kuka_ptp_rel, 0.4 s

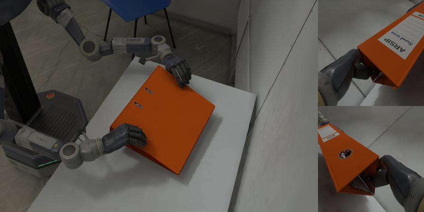R joints 43 72 -63 47 -30 44 82, 744 -252 117, 71 48 -52, 30 47 83, 1, tips 15 36 124, 20 54 125, 4 50 124, -13 50 122, -27 51 110. L joints -19 72 61 44 35 -62 -98, 787 49 117, 70 -48 -53, -28 49 -82, 0, tips 16 -40 124, 21 -57 126, 4 -52 124, -12 -51 122, -28 -53 109. Torso joints 330. Camera 964 -787 987, -19 61 -77, 93 37 6

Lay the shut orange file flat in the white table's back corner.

R: PTP_REL {A1 -13.28, A2 1.63, A3 1.87, A4 -8.79, A5 1.37, A6 -1.02, A7 -3.67}
R: GRIP(0.0)
L: PTP_REL {A1 9.48, A2 0.21, A3 -0.80, A4 -2.64, A5 1.08, A6 -2.90, A7 -0.95}
L: SET_thumb({thumb_x -1.0, thumb_y 0.9, thumb_z 0.2})
